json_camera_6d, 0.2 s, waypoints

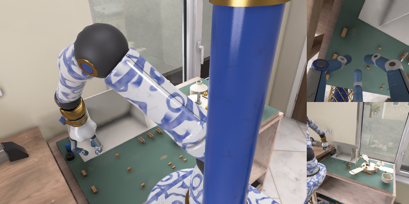R -226 174 851, 11 75 65, 84 -42 34, 30, tips 0 -23 146, 20 12 147, -20 12 147. Base. Camera 733, -8 -85 -52
{"arm": {"position": [-0.226, 0.174, 0.851], "rotation": [-0.525, -0.513, 0.679, 0.844, -0.416, 0.339], "gripper": 0.030, "thumb": [0.000, -0.023, 0.146], "index": [0.020, 0.012, 0.147], "middle": [-0.020, 0.012, 0.147]}, "base": [0.000, 0.000, 0.000]}

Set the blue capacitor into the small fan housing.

{"arm": {"position": [-0.254, 0.174, 0.877], "rotation": [-0.656, -0.460, 0.599, 0.747, -0.513, 0.423], "gripper": 0.032, "thumb": [0.000, -0.023, 0.146], "index": [0.021, 0.012, 0.147], "middle": [-0.020, 0.012, 0.147]}, "base": [0.000, 0.000, 0.000]}
